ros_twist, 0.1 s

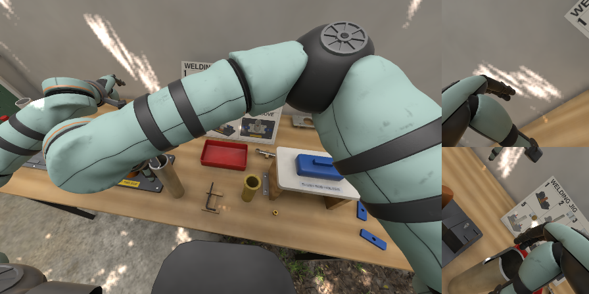R 334 188 1027, 0 0 -100, 100 1 0, 77, tips 13 -5 104, 18 84 105, 3 85 105. L 560 378 1053, 46 12 -88, -85 -23 -47, 81, tips 13 10 103, 18 -89 104, 3 -89 105. Base. Head 5 45. Camera 144 10 1353, 61 5 -79, 8 -100 -1

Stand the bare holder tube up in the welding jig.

right_twist: {linear: {x: -0.002, y: 0.000, z: -0.096}, angular: {x: 0.00, y: 0.00, z: 0.00}}
right_gripper: {position: 0.077}
right_thumb: {thumb_x: 0.000, thumb_y: 0.000, thumb_z: 0.000}
right_index: {index_x: 0.000, index_y: 0.000, index_z: 0.000}
right_middle: {middle_x: 0.000, middle_y: 0.000, middle_z: 0.000}
left_twist: {linear: {x: 0.000, y: 0.000, z: 0.000}, angular: {x: 0.00, y: 0.00, z: 0.00}}
left_gripper: {position: 0.081}
left_thumb: {thumb_x: 0.000, thumb_y: 0.000, thumb_z: 0.000}
left_index: {index_x: 0.000, index_y: 0.000, index_z: 0.000}
left_middle: {middle_x: 0.000, middle_y: 0.000, middle_z: 0.000}
cmd_vel: {linear: {x: 0.000, y: 0.000}, angular: {z: 0.00}}
head: {pan: 0.00, tilt: 0.00}
